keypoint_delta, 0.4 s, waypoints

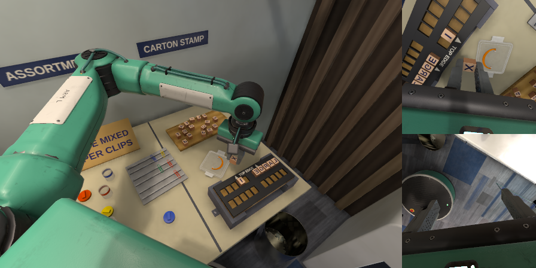R 600 249 -4, 0 100 0, 93 0 -37, 110. L 103 440 329, 0 100 0, -85 0 53, 21. Base. Head 22 45. Camera 556, 0 71 70, 100 0 0

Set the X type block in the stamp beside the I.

R500500500500499500500499500 L502510438525501495475500504 B500500500 E499500
